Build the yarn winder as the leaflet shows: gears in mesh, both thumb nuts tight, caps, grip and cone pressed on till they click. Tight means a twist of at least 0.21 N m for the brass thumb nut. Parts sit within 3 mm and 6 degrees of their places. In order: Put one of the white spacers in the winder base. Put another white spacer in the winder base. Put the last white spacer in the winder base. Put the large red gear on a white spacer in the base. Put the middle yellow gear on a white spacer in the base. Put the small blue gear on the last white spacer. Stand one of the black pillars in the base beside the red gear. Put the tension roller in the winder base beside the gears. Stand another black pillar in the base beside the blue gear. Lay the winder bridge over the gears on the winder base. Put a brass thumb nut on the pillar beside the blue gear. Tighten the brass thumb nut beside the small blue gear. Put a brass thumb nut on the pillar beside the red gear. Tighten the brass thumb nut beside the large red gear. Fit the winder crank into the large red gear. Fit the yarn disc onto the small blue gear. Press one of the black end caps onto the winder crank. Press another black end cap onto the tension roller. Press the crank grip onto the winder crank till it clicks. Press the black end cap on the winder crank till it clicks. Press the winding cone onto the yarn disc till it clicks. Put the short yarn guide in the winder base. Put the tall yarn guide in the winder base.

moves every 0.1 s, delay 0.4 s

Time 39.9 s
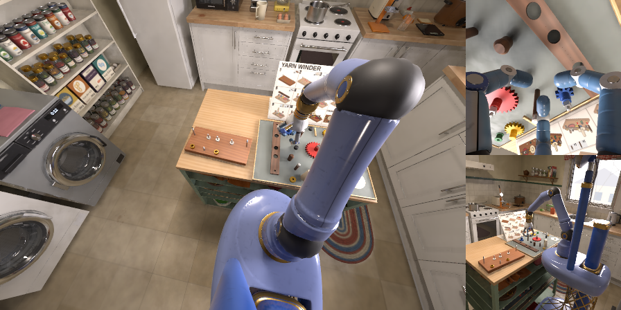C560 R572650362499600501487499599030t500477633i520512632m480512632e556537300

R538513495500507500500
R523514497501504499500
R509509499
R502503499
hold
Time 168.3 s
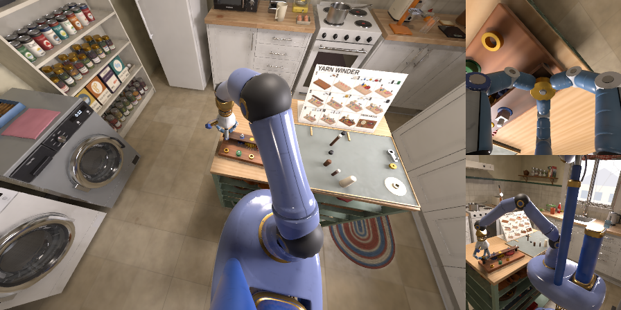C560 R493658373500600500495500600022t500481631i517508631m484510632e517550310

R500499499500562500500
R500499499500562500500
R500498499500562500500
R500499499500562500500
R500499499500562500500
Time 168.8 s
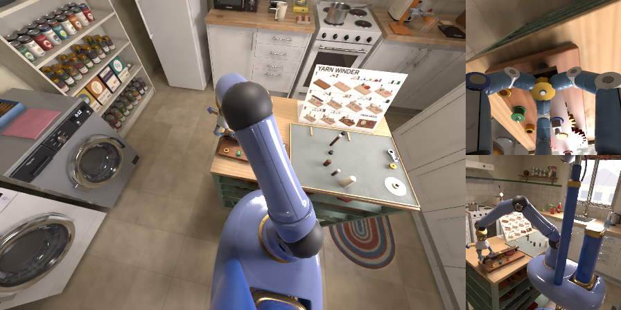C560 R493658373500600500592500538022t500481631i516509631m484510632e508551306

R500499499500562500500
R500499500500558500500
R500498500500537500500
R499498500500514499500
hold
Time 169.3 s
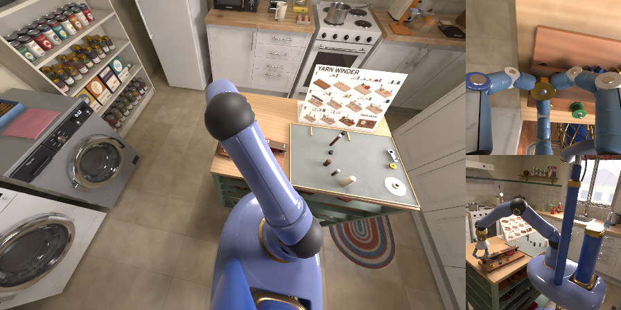C560 R493658373500600500574500433022t500481631i516509631m484510632e499555303

R499498500500500500500
Rt500511493i483493488m518489486
Rt500504498i493498497m507496496
Rt500499500i499500500m500500501
Rt500499500i501500500m499500500
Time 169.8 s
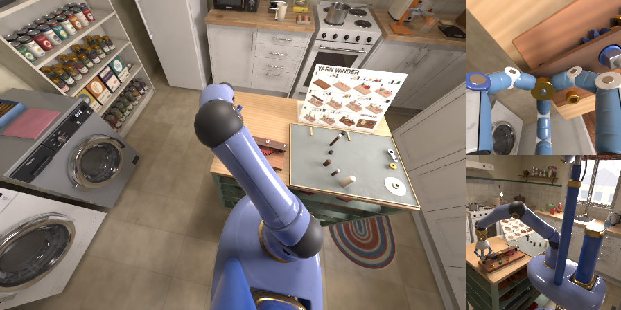C560 R493658373500600500528500404022t500481631i516509631m484510632e495557301

Rt500498499i501500499m499500499
R500500500t500498499i501501499m499500499
Rt500495500i503502499m496502499
Ri504503500m495503500
Rt500497501m496502500
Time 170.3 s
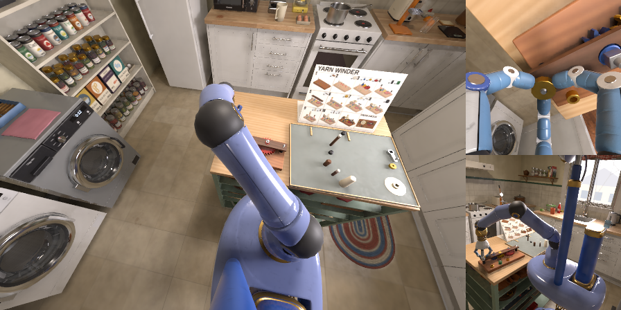C560 R493658373500600500527500404025t500480632i518510632m483511633e495557301

Ri502501501
R500500499500496500500t500499501
R500500499500477500500
R500499500500456500500
R501499500500444500500
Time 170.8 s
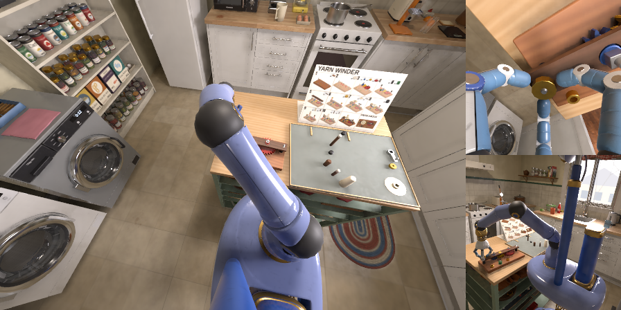C560 R493658373500600500528500404036t500474632i523513632m477513632e495557301

R501499500500442500500e513494504
R501499500500442500500
R500500500500443500500
R500499500500443500500
R500499500500442500500
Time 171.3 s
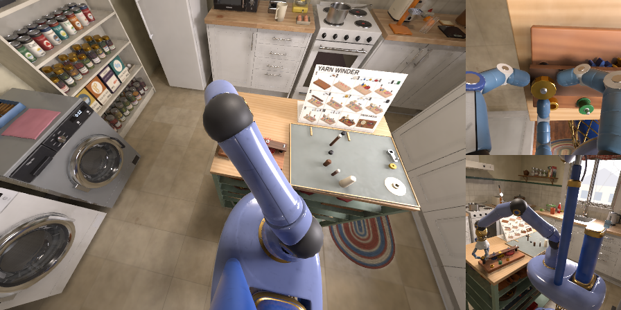C560 R493658373500600500580500439037t500473632i523513633m477513632e500554303

R500499500500442500500
R500500500500446500500t500503500i497499500m502499500
R501500500500465500500t500505500i495498500m504498500
Rt500505500
Rt500504500i496498500m504498500
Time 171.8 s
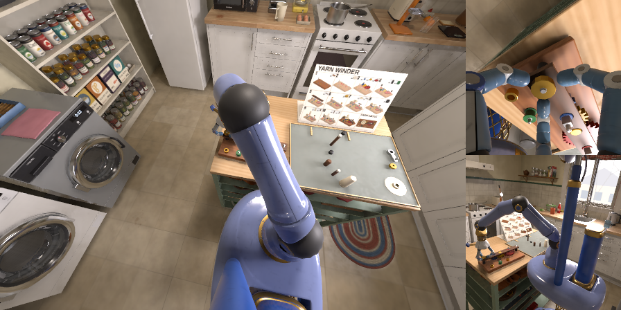C560 R493657373500600500596500528037t500473632i523513633m477513632e507551306

Rt500503500i496498500m504498500
Rt500498500i496497500m504498500
R500500500t500499499i499499499m500499500
Rt500506496i491495493m508495494
Rt500514492i482490486m517490487
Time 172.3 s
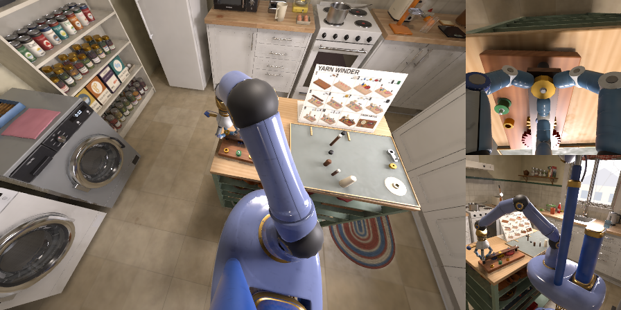C560 R493657373500600500569500572027t500479633i519511633m481511632e511550307

Rt500517489i477487480m522487481
R500499499500503500500i479487482m521488483
R500499499500517500500
R500499500500533500500m519487484
R499499500500542500500i479488483
R499499500500544500500
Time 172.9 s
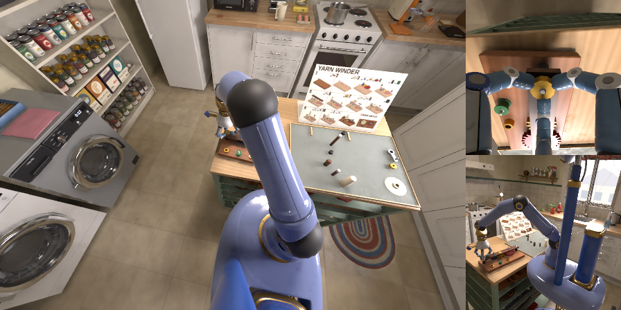C560 R493658373500600500570500572022t500480631i516510631m485510631e511550307

R499499500500543500500
R500499500501541500500
R500499500501527500500
hold
hold
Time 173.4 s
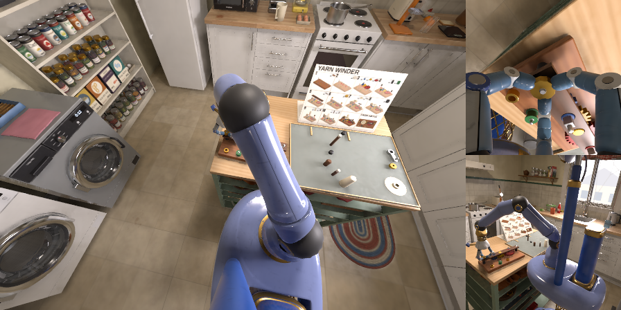C560 R493658373500600499598500518021t500481631i516509631m485510631e507552306

hold
R499499501500513500500
R499499501500526500500
R500499501500531500500m517485484
R500499501500530500500
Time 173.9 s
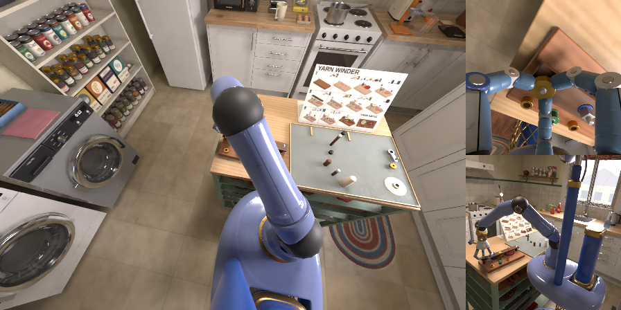C560 R494658373500600500599500487022t500481631i516509631m486511631e504552304

R500499501500520500500
hold
Ri477491483m516482485
hold
Rt500512493i482493488m514489489
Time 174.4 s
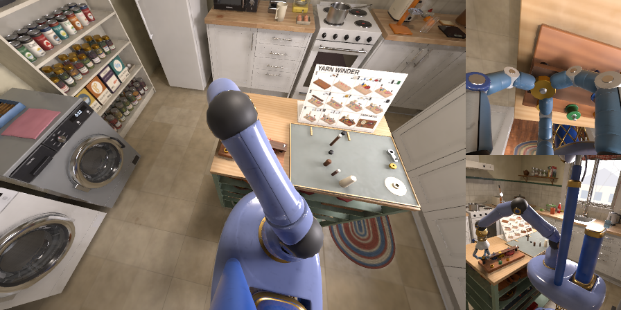C560 R493658373500600500587500451022t500481631i517508631m486512631e501553303

Rt500504498i493497497m505495497
Rt500499500i500499500m500499500
Ri500500499m499500500
Rt500498499i500500499m499500499
Rt500498499i501501499m499500499
Rt500495500i504503500m496501499
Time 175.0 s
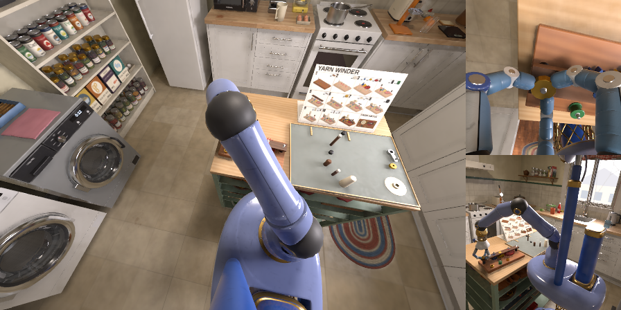C560 R493658373500600500583500445023t500480631i518508632m487513631e501553303

Rt500495501i505504500m494500500
Rt500497501i503504501m493500501
Rt500499501m495499502
Rm498499501
hold
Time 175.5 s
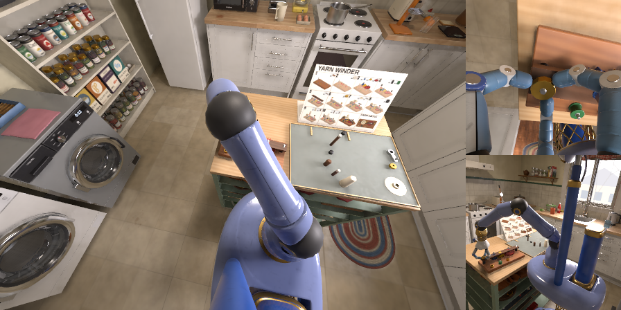C560 R493658373500600500583500444032t500475631i521510631m483515631e501554303

Rm500499500
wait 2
R500489500
R500479500
R500474499
R500477499
R500484500
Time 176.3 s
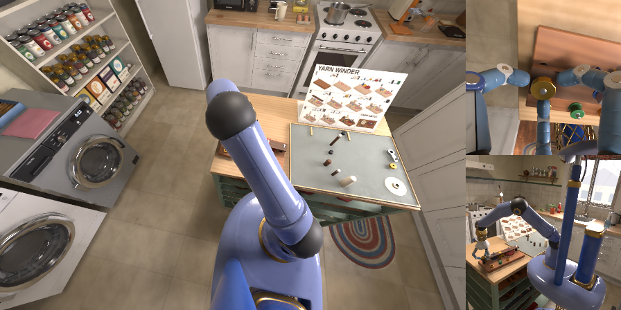C560 R493658373500600500583500444037t500473632i523513632m477513632e501554303

hold
hold
hold
B500497500
B500488500
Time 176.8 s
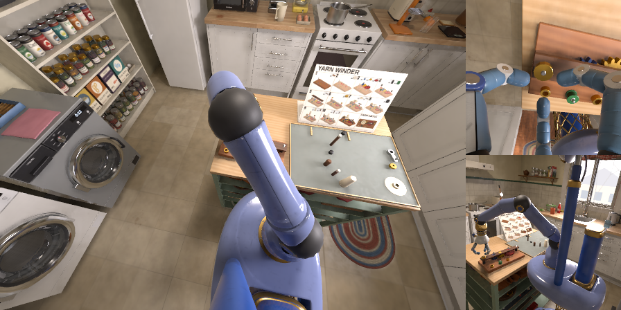C560 R493647373500600501583500444037t500473632i523513632m477513632e503549300

B500475500
B500463500
B501453500
B501446500
B501442500
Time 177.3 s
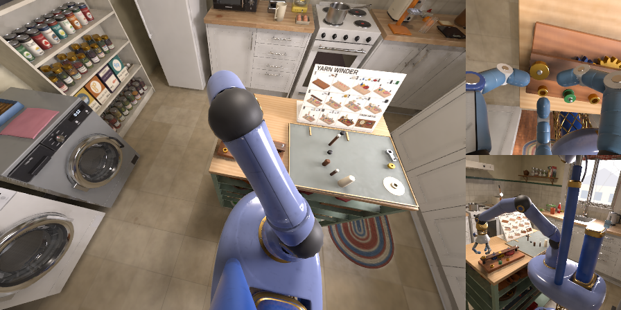C560 R494647373500600500583500444037t500473632i523513632m477513632e503549300

B500442499
B500445500
B500452500
B501463500
B501475500
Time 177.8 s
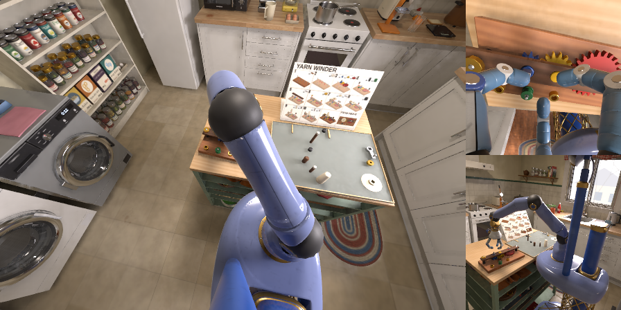C560 R493647373500600500583500444037t500473632i523513632m477513632e503549300

B500488500
hold
hold
hold
hold
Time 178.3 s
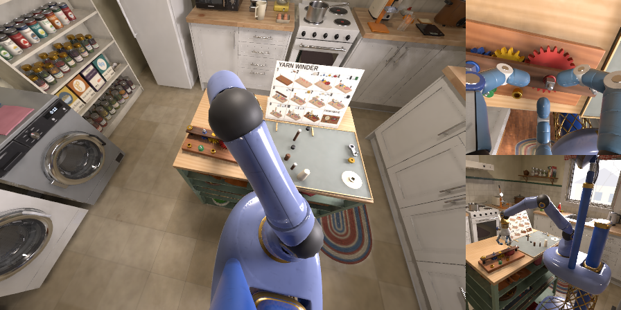C560 R493647373500600500583500444037t500473632i523513632m477513632e502549300

hold
hold
R506494499500498500500
R514488497500495500500
R529488494500490500500
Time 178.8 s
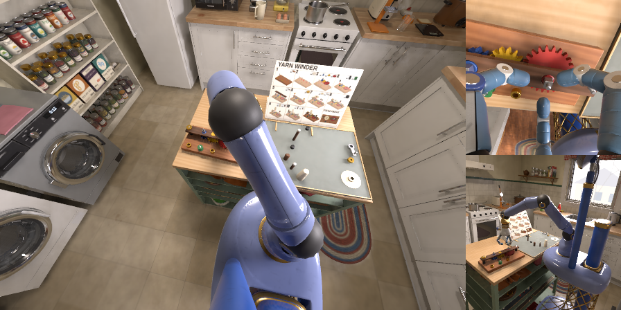C560 R493647373500600500583500444037t500473632i523513632m477513632e503549300

R543493492500485500500
R554499490500482500500
R560503489499480499500
R562506488499479499500
R562507488500478499500
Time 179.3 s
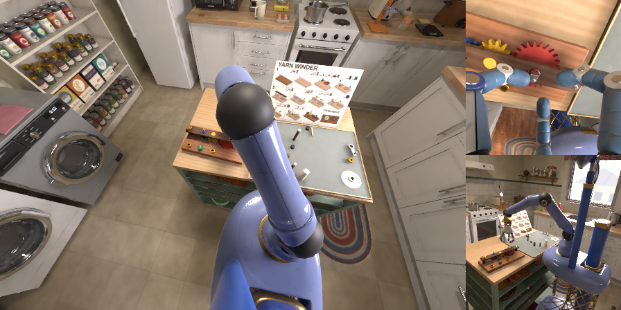C560 R502643372500600501588500453037t500473632i523513632m477513632e507546298

R562507488500478500500
R562507488500478500500
R562507488500479499500
R562507488500479499500
R562507488500478499500
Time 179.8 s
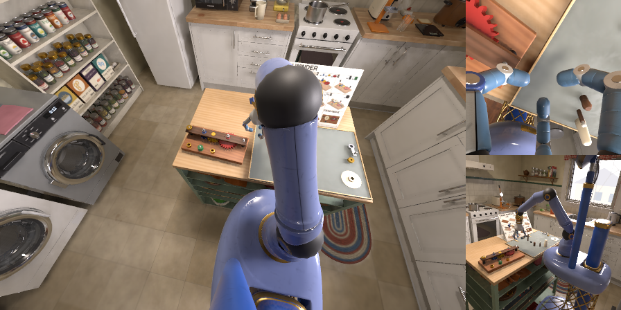C560 R533646366500600500599500489037t500473632i523513632m477513632e522539298

R561507488500478499500
R562507488500478499500
R562507488500479500500
R562507488500478500500
R562507488500478499500
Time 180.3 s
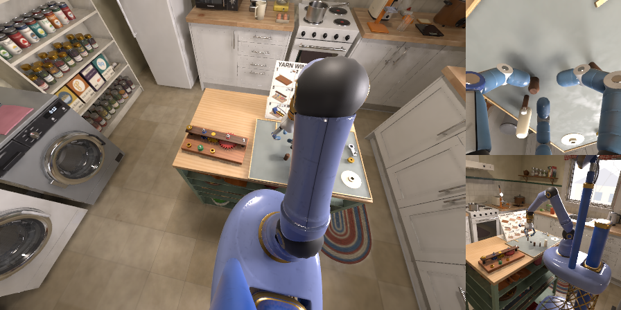C560 R565650360500600500596500528037t500473632i523513632m477513632e537537300

R562507488500478499500
R562507488500479499500
R561507488500479499500
R561507488500478499500e535516505
R561508488501478499500e537519504
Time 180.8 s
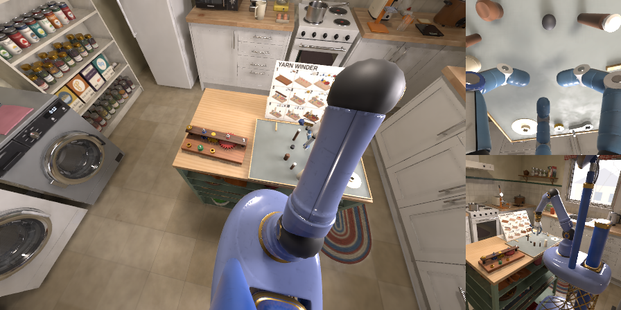C560 R598653354499600500578500563037t500473632i523513632m477513632e554540304

R561509488501479499500
R557510488500480499500
R550511490500483499500
R536512493500487499500
R523511496501492499500
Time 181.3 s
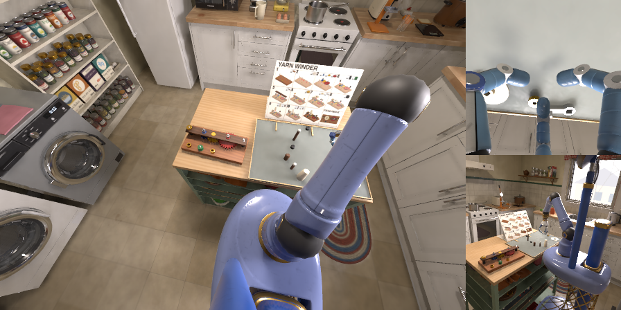C560 R627657349499600500551500586037t500473632i523513632m477513632e574548307

R510507498
hold
R499500500500500500500
hold
hold
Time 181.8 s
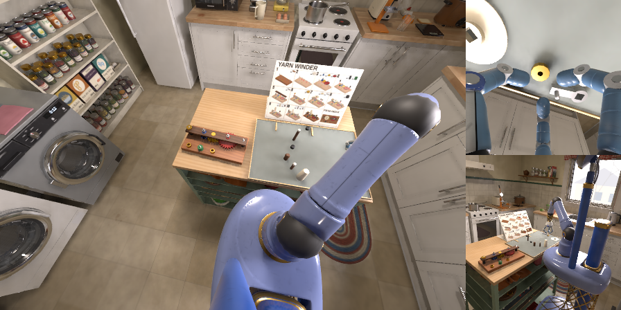C560 R650663344500600500526500597037t500473632i523513632m477513632e590559307

R500506499
R500512498
R500519498
R500521499
R500518499
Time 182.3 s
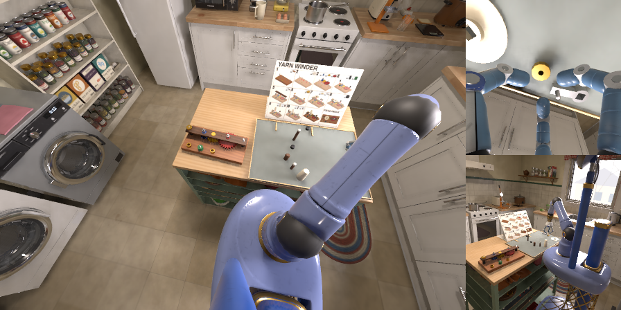C560 R650663344500600500526500597037t500473632i523513632m477513632e590559307

R500513500
R500506500500500499500
R500502500
hold
hold
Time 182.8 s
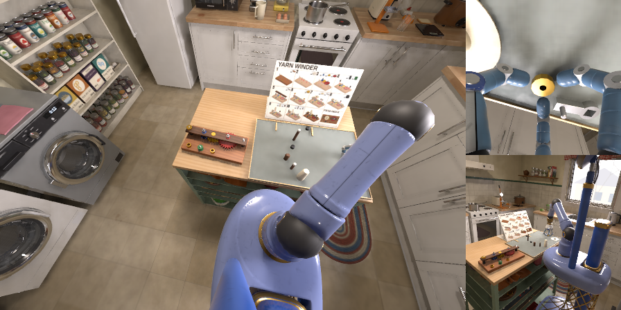C560 R650673343499600500526500597037t500473632i523513632m477513632e593563308

Rt500503500i498499500m502499500
Rt500505500i496498500m504498500
hold
Rt500503500i496498500m504498500
Rt500503500i496498500m504498500
Ri496498500m504498500
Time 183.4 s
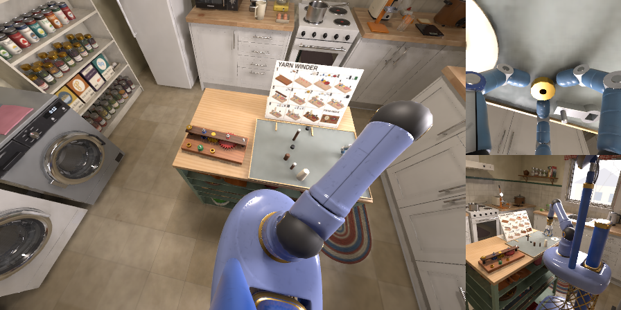C560 R650674343500600500526500597035t500475632i522513632m478513632e593564309

Rt500498500i498499500m499500500
Rt500505496i492495494m509495494
Rt500512492i483490487m517490487
Rt500515491i481489485m520489485
Rt500511494i485493490m516491489
hold
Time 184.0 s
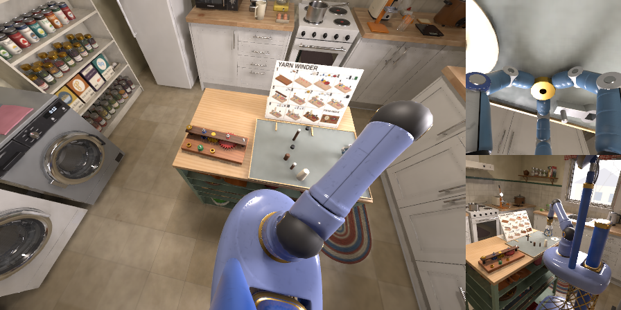C560 R650674343500600500526500597026t500479633i518510633m482511633e593564309

hold
hold
hold
R501499500
hold
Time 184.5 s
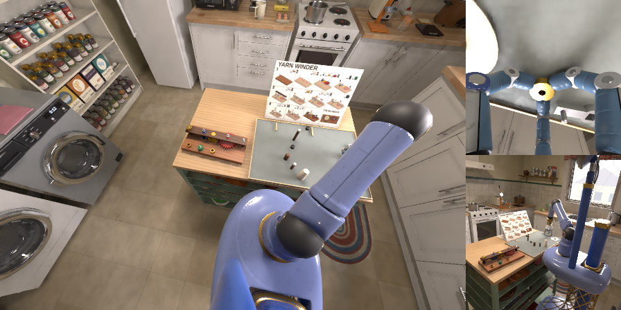C560 R650674343500600500526500597022t500480631i516508631m483510631e593564309

hold
hold
R498491500500498500500
R494482501500495500500
R482476502500487500500i486494491
R469475504500478500500
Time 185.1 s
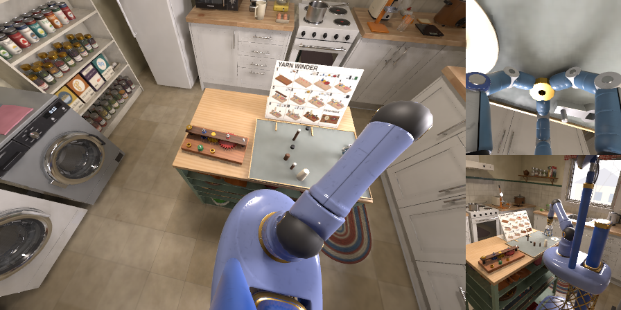C560 R650674343500600500526500597022t500480631i516508631m483510631e593564309

R455477507500467500500t500511493i485494491m517490488
R445482509499459500500t500513491i483492488m519489485
R440487509499455500500t500515490i481491486m521488483
R438490509499454501500i480490485m522487482
R438491509499454501500
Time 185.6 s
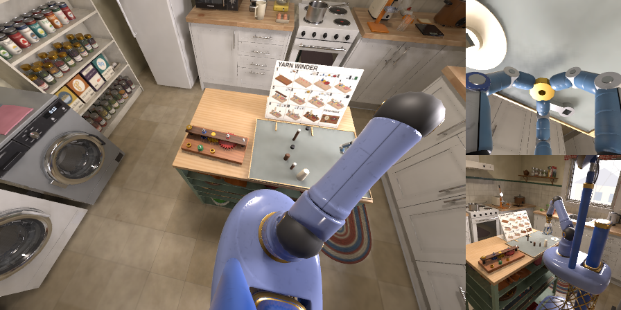C560 R641664345501600501502499600022t500480631i516508631m483510631e588556306

R438491510499453501500
R437491510499453501500
R438491509500454501500
R438491509500454501500
R438491509500453500500
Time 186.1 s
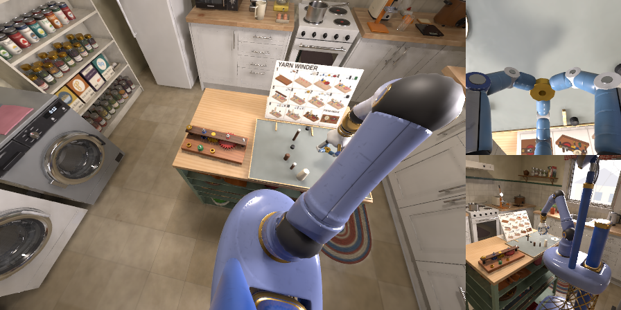C560 R610658349501600500429500570021t500481631i515508631m483510631e574543299

R438491510499454500500
R438491510499454501500
R438491509499454501500
R439491509500454501500
R438491509500454501500
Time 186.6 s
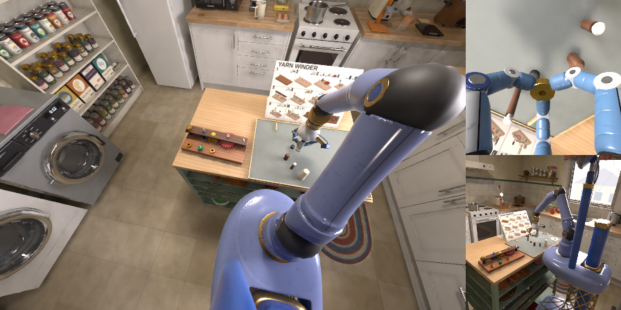C560 R577653354501600501400501493021t500481631i515508631m483510631e564536294

R438491510500454501500i480491485e486501508
R439492509500454501500
R441494509500456501500
R449496508500462501500
R458499506500468500500
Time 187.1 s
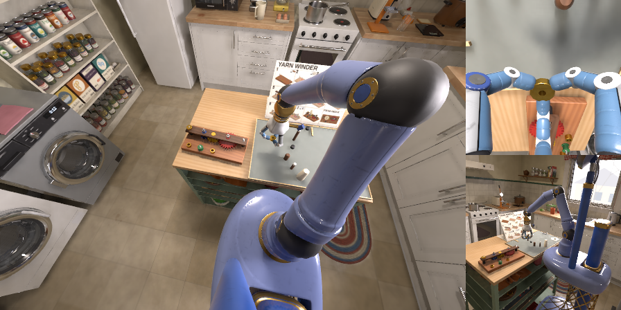C560 R545649358501600500439500421021t500481631i515508631m483510631e557535295

R470503504500477500500
R481506503500486501500
R491505502500493501500
hold
hold
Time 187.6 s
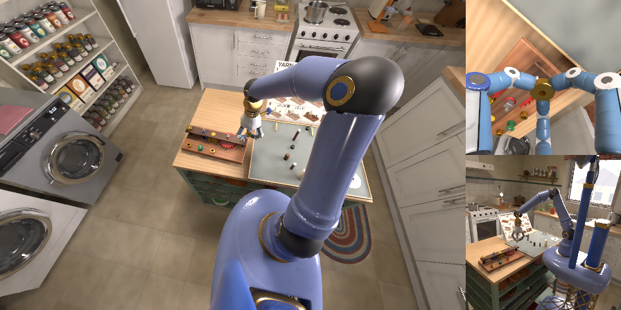C560 R520647362501600500500500400022t500481631i515509631m482510631e551538302

hold
hold
R501505498500500502500
R501510497500500503500
R501512498i480492486m523488482
